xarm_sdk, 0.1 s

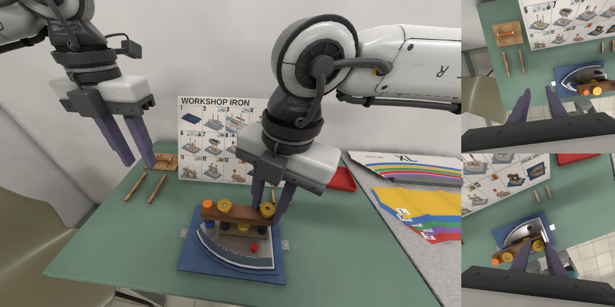R 334 -42 163, 0 0 -100, -49 -87 0, 36. L 380 238 221, 0 0 -100, 0 -100 0, 40. Base. Camera 155 10 444, 77 9 -63, 12 -99 0
right.set_servo_cartesian([333.7, -41.9, 163.1, 179.9, -0.2, -29.4])
right.set_gripper_position(238)
left.set_servo_cartesian([380.3, 238.1, 220.8, 179.9, 0.0, 0.1])
left.set_gripper_position(268)
base.move(0.0, 0.0, 0.0)

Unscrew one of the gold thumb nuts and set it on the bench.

right.set_servo_cartesian([333.7, -42.6, 162.9, 180.1, 0.0, -57.1])
left.set_servo_cartesian([380.3, 238.0, 220.9, 180.0, 0.0, 0.1])
base.move(-0.3, 0.0, 0.0)
